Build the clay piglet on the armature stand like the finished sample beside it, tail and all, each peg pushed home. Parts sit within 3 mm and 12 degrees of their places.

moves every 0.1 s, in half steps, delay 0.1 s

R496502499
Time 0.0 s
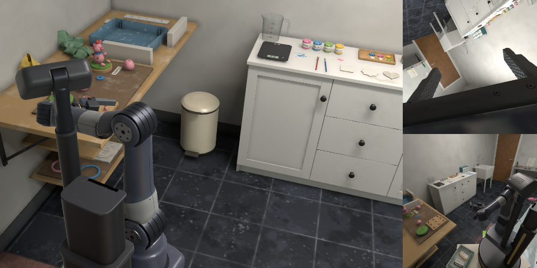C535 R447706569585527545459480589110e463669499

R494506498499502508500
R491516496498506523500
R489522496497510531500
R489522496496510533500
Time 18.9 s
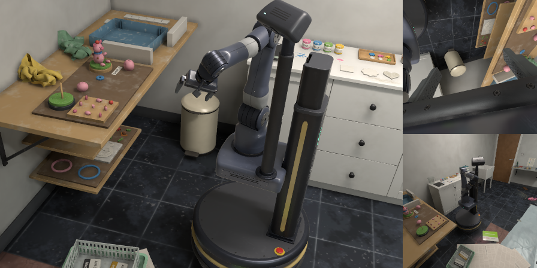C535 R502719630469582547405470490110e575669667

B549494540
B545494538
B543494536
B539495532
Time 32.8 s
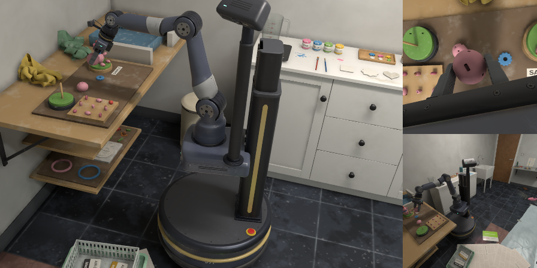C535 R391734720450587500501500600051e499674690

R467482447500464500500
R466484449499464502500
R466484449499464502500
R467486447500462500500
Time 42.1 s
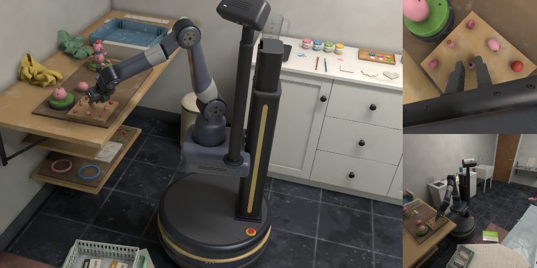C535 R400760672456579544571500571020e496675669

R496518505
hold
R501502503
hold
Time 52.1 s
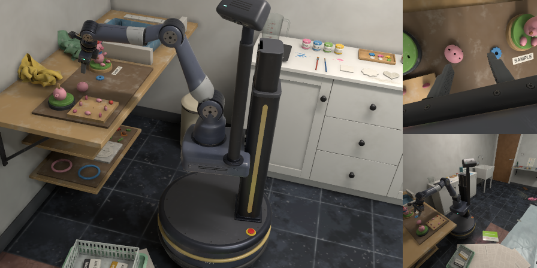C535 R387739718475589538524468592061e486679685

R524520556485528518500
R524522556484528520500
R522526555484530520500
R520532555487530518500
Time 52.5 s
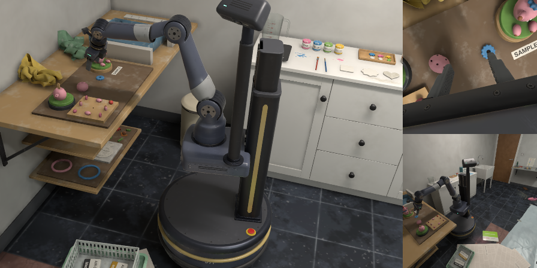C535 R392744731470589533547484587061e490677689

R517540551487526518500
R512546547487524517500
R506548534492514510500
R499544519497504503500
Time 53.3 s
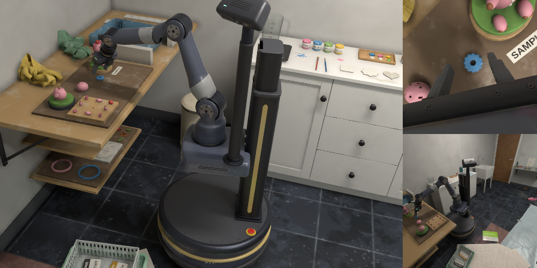C535 R395758743464588530565500576061e489679694

hold
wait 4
R499514502500502500500
R500528506500502500496
R497534507
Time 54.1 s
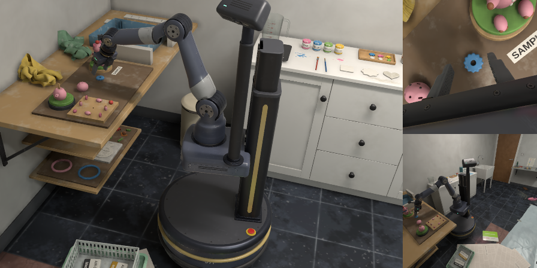C535 R395759743465588530565500576061e488679694

R497530507
R496524505499500502496
R499514502
R500506500500500500497
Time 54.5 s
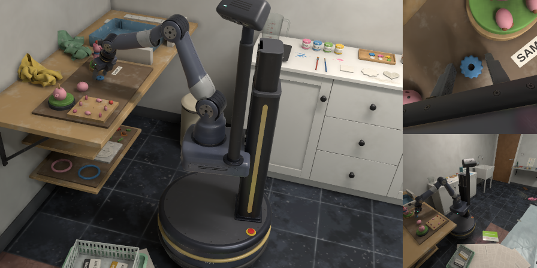C535 R394766744464588530565500576053e485681696

hold
hold
hold
R502500501500500500496
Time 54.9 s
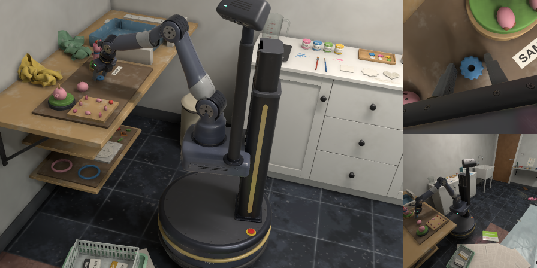C535 R394767744465588530565500576050e485681696

hold
R502498501500500500496
hold
R500498500502500501496
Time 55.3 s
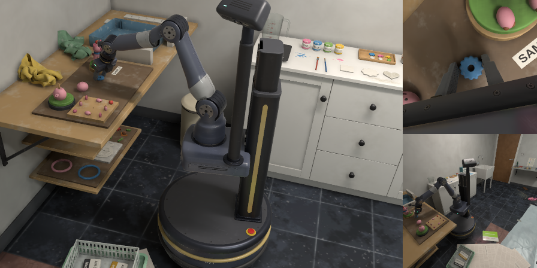C535 R394767744465588530565500576042e485681696

hold
R503500499500500500496
hold
R502492501
R500478500
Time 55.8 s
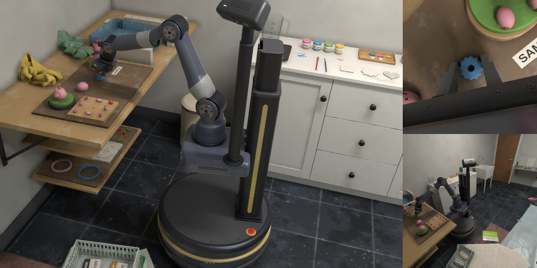C535 R394767744464588531565500576039e485681696

R498462495500498500500
R494450487500494500500
R487442472500488500500
R477442453500480500500
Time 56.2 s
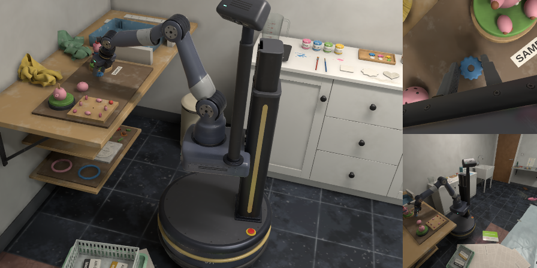C535 R393760743464588530564500577039e487680695

R469444435500474500500
R461444421500470500500
R459448416500470500500
R458452414500468500500
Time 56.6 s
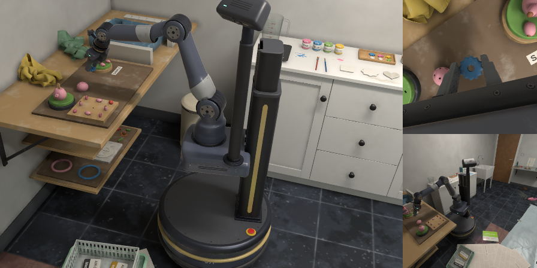C535 R385746727459588522546499589038e488678690

R458454414499466502500
R457458411497466501500
R457460409498468499500
R457464409500466500500
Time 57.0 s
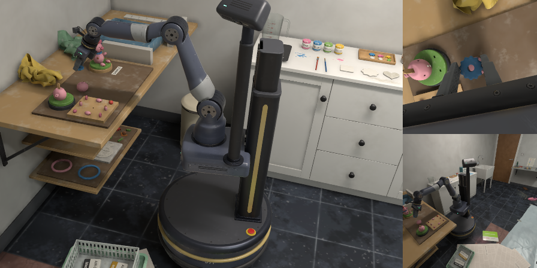C535 R375736708455589511522500597038e483680686

R457470409500466500500
R457476411500466500500
R461492421499470502500
R468510437499474502500
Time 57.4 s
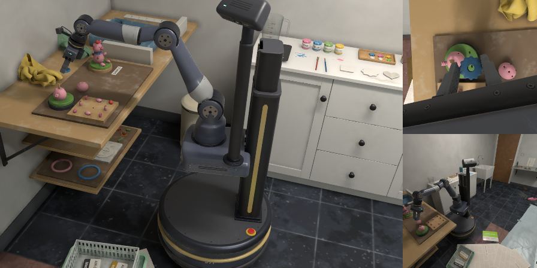C535 R365731688454589500497499600038e475685682

R482524461500484500500
R494530483
R501522498499498502500
R501510503
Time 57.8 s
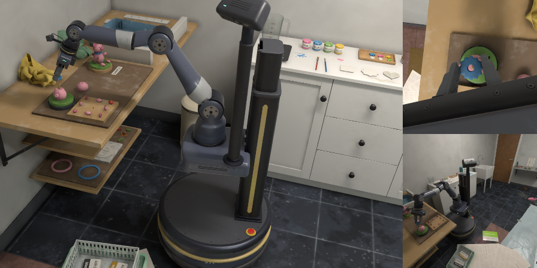C535 R361735681454589495487499599039e472687680

hold
hold
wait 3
R504498501
hold
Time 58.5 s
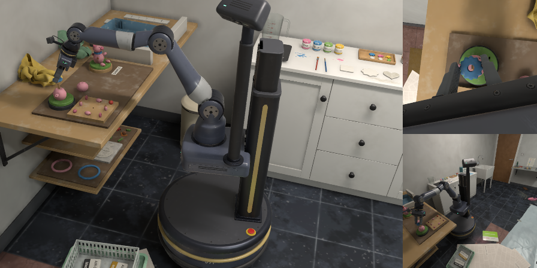C535 R361737681454588495487499599039e473687680

hold
hold
R502506501
R502516501498502499500
R502524501
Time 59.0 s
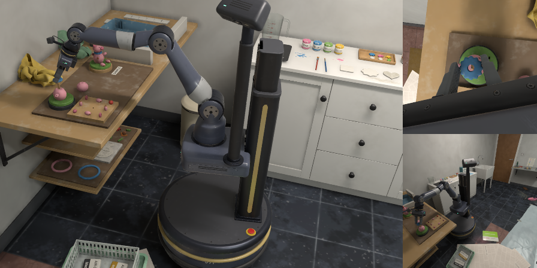C535 R361738681454588494487499599039e473687681

R504528501
R504528501
R502526501
R502520501
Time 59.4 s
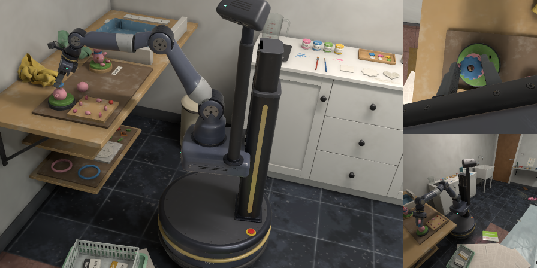C535 R362744681454589494488500599039e472687681

R502514501
hold
R502498501500500500510
R502498501500500500508
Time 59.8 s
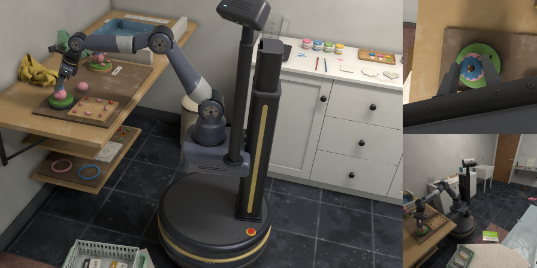C535 R361747681454588494487500599039e472687681

hold
hold
hold
hold
R506486502
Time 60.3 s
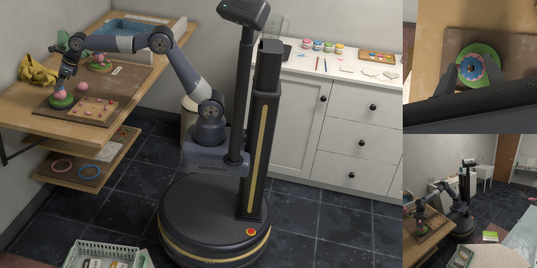C535 R361747681454589494487500599047e472687681

R509472504500500500520
R514458508499498502500
R518452513499492502500
R527458531499482504500
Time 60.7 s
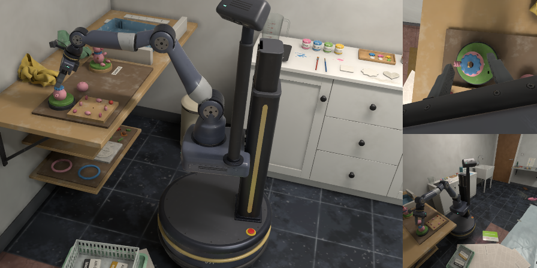C535 R364739682453588493485500599066e475685681

R533468549498472506500
R536482558495466507500
R536492558495464507500
R533500559495466507500
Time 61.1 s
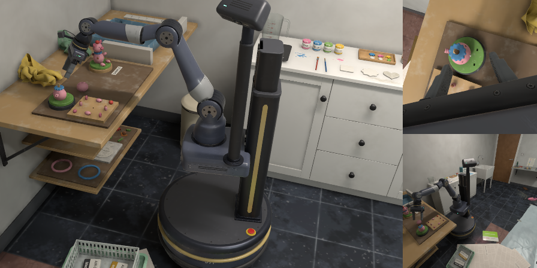C535 R371735694453586479462502592067e481682688

R533504559495466507500
R532510561497466507500
R531514559497464507500
R530518556495464507500
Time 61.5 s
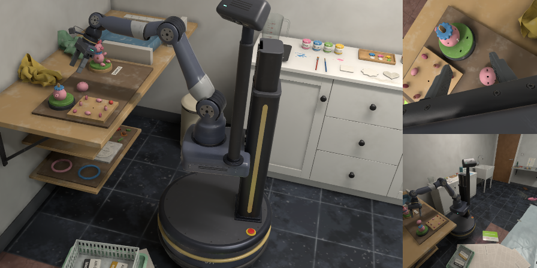C535 R377737705455583466442502581067e482682694

R527526553495466507500
R522538544498468506500
R517548534498470506500
R507548515499482504500
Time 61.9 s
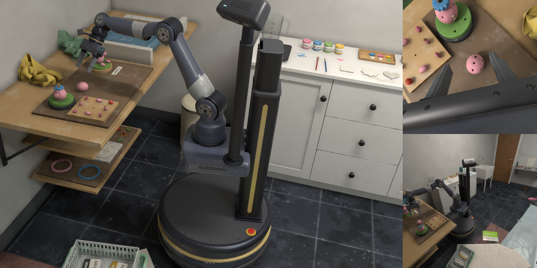C535 R383745716462579452421500562067e478688705

R498542499
R496524492
hold
hold
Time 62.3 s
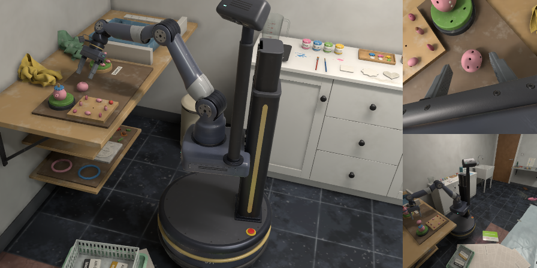C535 R382751716463579451420500560067e476689706

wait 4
R501500498
hold
hold
hold
R501512496
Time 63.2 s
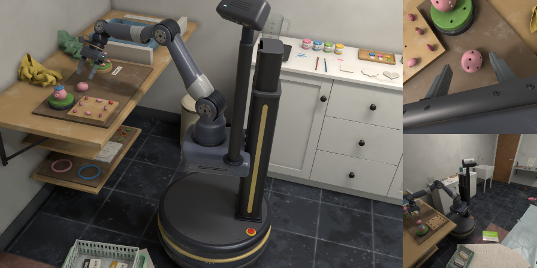C535 R382751716463579451420500560067e476689706

R499528491501502498500
R496540488
R494542487500500500496
R493538489
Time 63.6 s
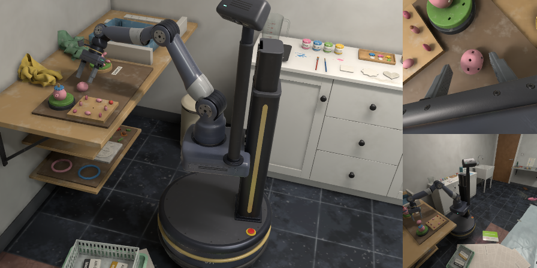C535 R381757714464579451420501560067e475690705

R495532492
R496526492502500501496
R498518495
R501506498500500500497
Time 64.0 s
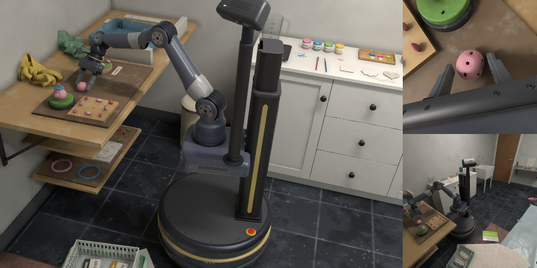C535 R380765712463579452420500560059e473692705

hold
hold
hold
R501498498500500500495
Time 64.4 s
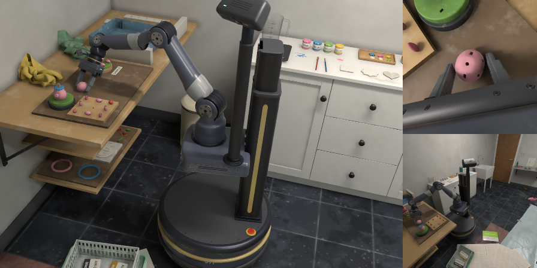C535 R380766712464579451420500560056e472692705

hold
R502498501500500500495
hold
R502498501500500500495
